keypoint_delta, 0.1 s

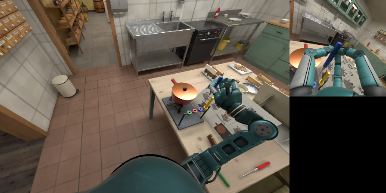R 369 344 394, 21 2 98, 98 0 -21, 7, tips 0 -21 152, 6 4 147, -6 4 147. Base. Head 9 49. Camera 1558, 0 75 66, 100 0 0

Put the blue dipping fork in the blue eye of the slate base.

R502518500505500499496500501t500526486i482490486m518490486 B500500500
